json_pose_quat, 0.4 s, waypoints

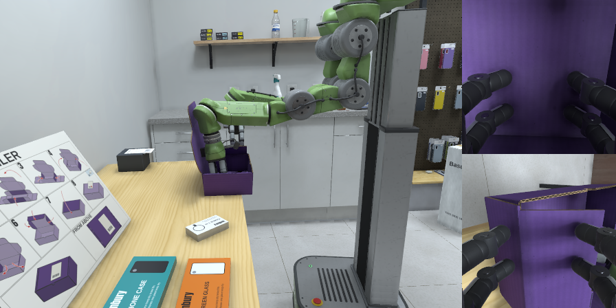R 473 84 97, -9 65 -75, -11 75 66, 58, tips 18 -33 147, 18 41 147, -18 40 146, -18 -33 147. L 513 254 21, -15 -2 -99, -15 99 0, 49, tips 19 33 146, 18 -33 146, -18 -33 147, -18 33 147. Base. Camera 328 1283 404, 14 -96 -26, -99 -13 -4
{"right": {"position": [0.473, 0.084, 0.097], "rotation": [0.023, 0.067, -0.934, -0.350], "gripper": 0.058, "thumb": [0.018, -0.033, 0.147], "index": [0.018, 0.041, 0.147], "middle": [-0.018, 0.040, 0.146], "ring": [-0.018, -0.033, 0.147]}, "left": {"position": [0.513, 0.254, 0.021], "rotation": [0.074, 0.077, -0.994, 0.005], "gripper": 0.049, "thumb": [0.019, 0.033, 0.146], "index": [0.018, -0.033, 0.146], "middle": [-0.018, -0.033, 0.147], "ring": [-0.018, 0.033, 0.147]}, "base": [0.000, 0.000, 0.000]}

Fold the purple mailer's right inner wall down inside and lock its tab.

{"right": {"position": [0.473, 0.093, 0.076], "rotation": [0.019, 0.069, -0.957, -0.282], "gripper": 0.053, "index": [0.018, 0.035, 0.147], "middle": [-0.018, 0.037, 0.147], "ring": [-0.018, -0.032, 0.147]}, "left": {"position": [0.510, 0.253, 0.008], "rotation": [0.088, 0.077, -0.993, 0.006], "middle": [-0.018, -0.043, 0.149], "ring": [-0.018, 0.035, 0.148]}}
